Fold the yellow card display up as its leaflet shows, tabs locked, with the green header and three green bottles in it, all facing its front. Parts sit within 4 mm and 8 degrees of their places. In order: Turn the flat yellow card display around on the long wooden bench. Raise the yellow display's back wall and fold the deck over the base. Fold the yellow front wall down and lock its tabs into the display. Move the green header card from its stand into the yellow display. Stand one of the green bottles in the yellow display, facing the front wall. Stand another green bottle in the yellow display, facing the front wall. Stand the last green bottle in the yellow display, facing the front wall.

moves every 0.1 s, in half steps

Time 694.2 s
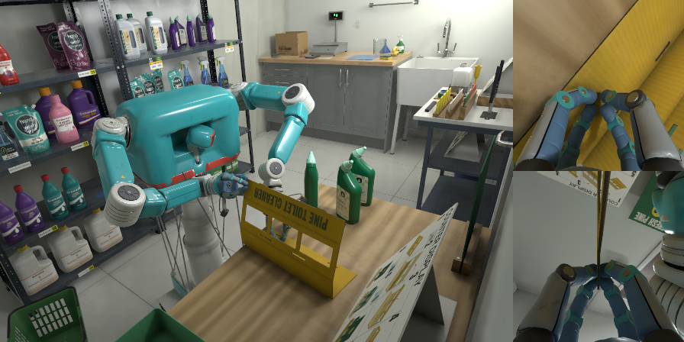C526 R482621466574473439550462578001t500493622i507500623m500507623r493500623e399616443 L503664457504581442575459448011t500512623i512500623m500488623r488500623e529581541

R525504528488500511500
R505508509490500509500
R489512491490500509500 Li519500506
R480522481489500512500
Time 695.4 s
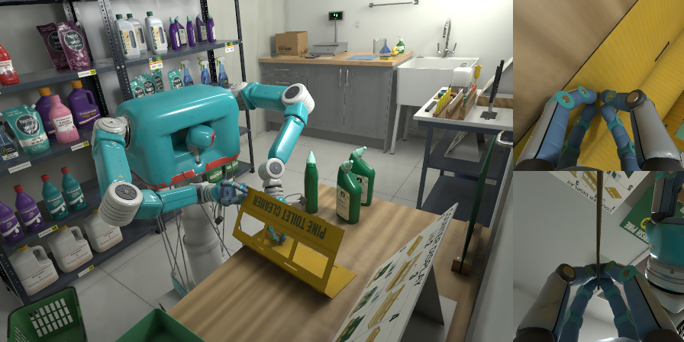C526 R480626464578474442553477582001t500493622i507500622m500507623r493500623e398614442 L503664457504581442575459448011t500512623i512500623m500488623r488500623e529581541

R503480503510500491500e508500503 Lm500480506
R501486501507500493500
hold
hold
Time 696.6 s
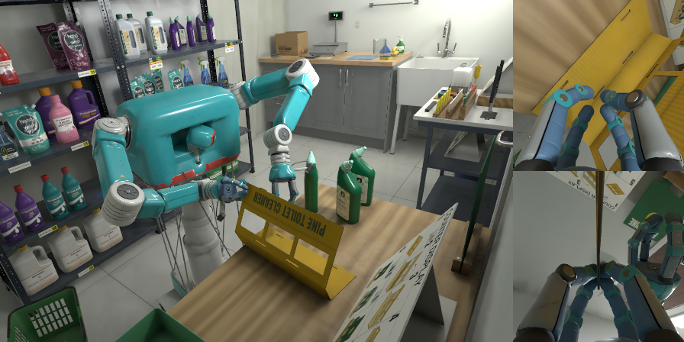C526 R481624465576474441553472580001t500493622i507500622m500507623r493500623e399614442 L510639463505582443575459448016t500512623i517500625m500483625r488500623e534562552

R500500503499500501500 L509396513500502500500i495500498m500505498e501442537
R508504512493500507500 L503396506e496448531
R517512522485500516500 L499404501
R523518525479500522500 L485424492
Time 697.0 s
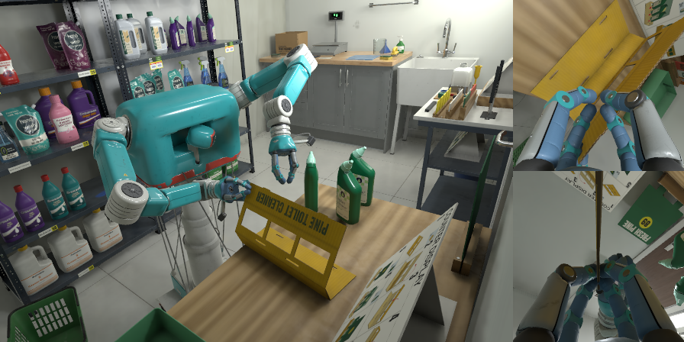C526 R483626467578475443554483582001t500493622i507500622m500507623r493500623e401614443 L511615465504582443575459447011t500512623i512500623m500488624r488500623e533550560

R525522528478498523500 L470446481
R525526528476498524500 L449476468
R523530528475500526500e530496516 L434504457
R523532525476500527500e533494519 L432536454
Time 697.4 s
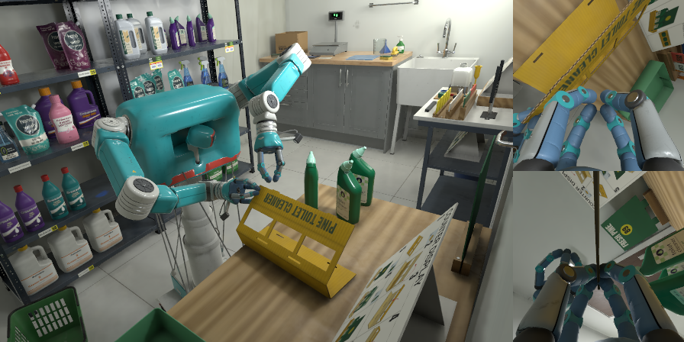C526 R489632473583480448555509583001t500493622i507500622m500507623r493500623e408613446 L499613457504582443575459447011t500512623i512500623m500488623r488500623e527548553

R521532524477500526500e530496519 L438560458
R520534522476500524500e527500518 L451580469
R519536524476500524500e526500520 L464590478
R517538522477500526500 L475592485
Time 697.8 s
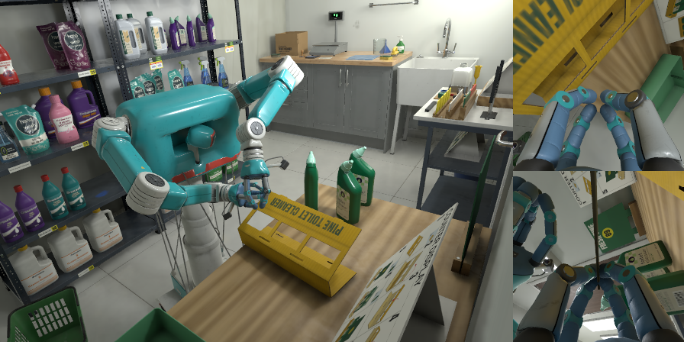C526 R494639478586486451551534579001t500493622i507500622m500507623r493500623e414612450 L490631450504582443574459447011t500512623i512500623m500488623r488500623e519556540

R516538518477500526500 L482586489
R512534513480500523500 L490570495
R507526510485500516500 L496552498e492530485
R503514506492500510500 L499536501
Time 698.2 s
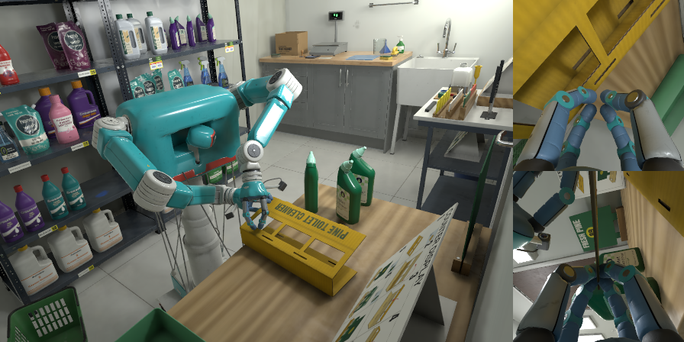C526 R497646481588493453544552573001t500493622i507500622m500507623r493500623e418612454 L488646449504582443574459447011t500512623i512500623m500488623r488500623e516566535

R499506501 L499524501
L500516500
L499514501
L499514501i503500502
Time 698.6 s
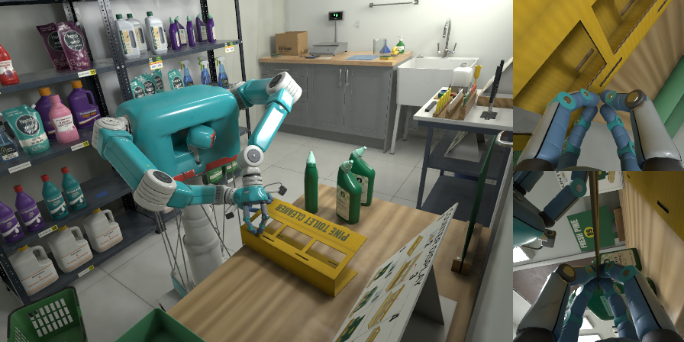C526 R497646481588494453543552573001t500493622i507500622m500507623r493500623e418612454 L488649449504582442574459447009t500512623i508500621m500490622r488500623e516568534

L500516503i505500502
Li507500503
Li508500504m500496502
Li509500504
Li510500505m500495502
R497500500500502500500 L501514501i511500506m500494503
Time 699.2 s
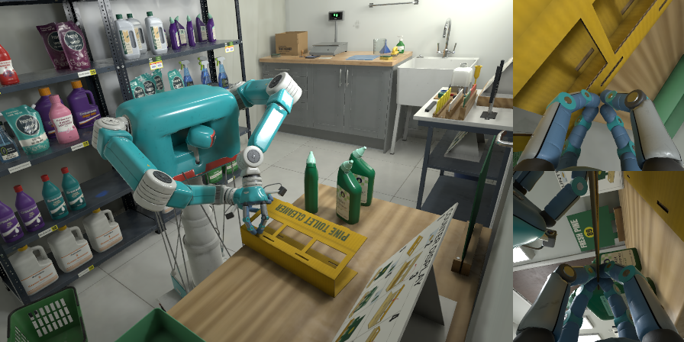C526 R497646481588494453543552573001t500493622i507500622m500507623r493500623e418612454 L487649449504581442574459447008t500512623i507500620m500491622r488500623e516569534

R499502501493502507500 Li513500506
R499506501484500515500 Li514500506m500493503
R499508501478500520500e514476504 L503516503i515500506
R499506501476500524500 Li516500507m500492504
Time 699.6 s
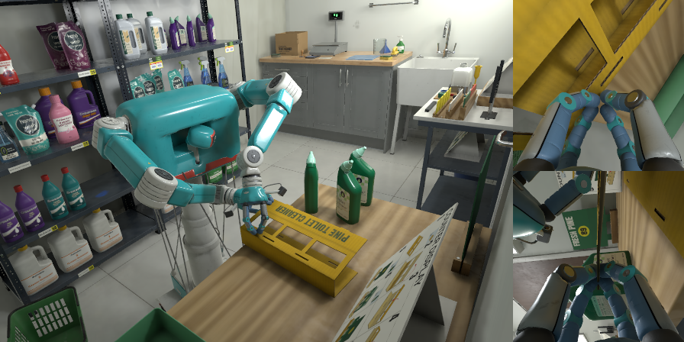C526 R497648481588498453538564567000t500493622i507500622m500507623r493500623e420609454 L487649449504581442574459447008t500512623i507500621m500491622r488500623e516569534

R499506501475500526500 L503518503i517500507
R499506501472500525500 Li518500507m500491504
R499506501470500527500 L503520503i519500507m500490504
R500506500470500527500 Li520500507m500489504
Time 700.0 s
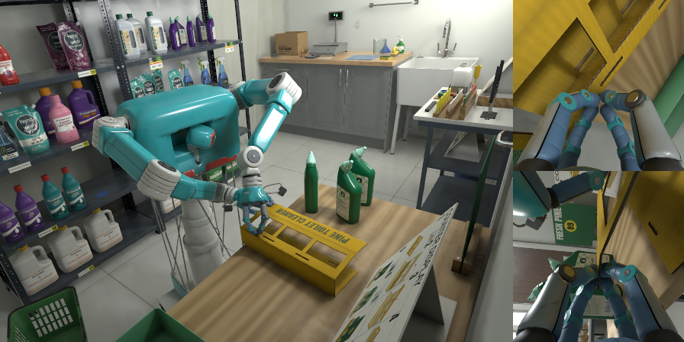C526 R497650481588506453523581553000t500494622i508500623m500507623r492500623e423605455 L487649449504581442574459447008t500512623i507500621m500491622r488500623e516569534

R500506500470500527500 L503522503i521500507m500489505
R500504500470500527500e521472514 Li522500507m500488505
R499506499472500528500 L503522503i523500508
R499506499470500530500 Li524500509m500487506
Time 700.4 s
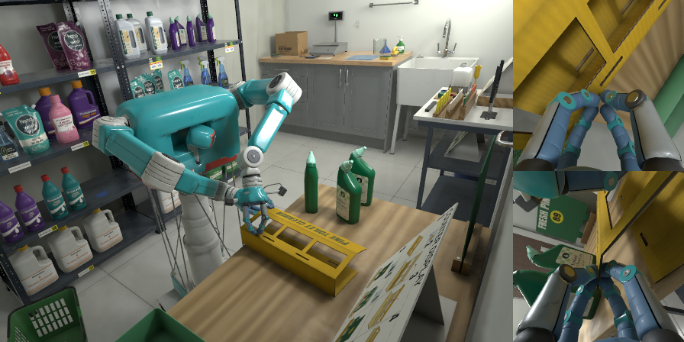C526 R497653481586514451506593536000t500494622i508500623m500507623r492500623e426600457 L488649449504581442574459448008t500512623i507500621m500491621r488500623e516569534

R499506499469500528500 L503522503i525500508m500486506
R499508499469500528500 Li526500508
R496508498470500527500 L504524504i527500508m500485506
R496506498470500527500 Li528500508m500484506
